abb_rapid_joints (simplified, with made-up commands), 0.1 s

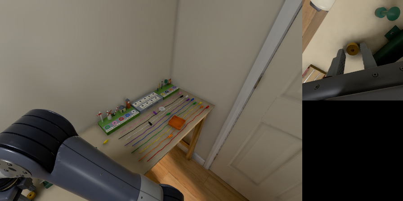R joints -39 46 73 0 61 -20, 465 334 807, 0 1 -100, 86 -51 0, 34. Torso joints 390. Base. Camera 6 98 1428, 59 -52 -62, -66 -75 0
MoveAbsJ [-39.3,46.1,72.7,0.4,60.6,-20.4], v10, fine, tool0;
g_MoveTo 33.5;
Set_torso [389.9];
Set_base [0.0,0.0,0.0];

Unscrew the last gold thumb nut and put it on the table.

MoveAbsJ [-38.6,41.7,72.9,0.5,62.3,-10.6], v300, fine, tool0;
g_MoveTo 30.5;
Set_base [0.0,0.2,0.0];
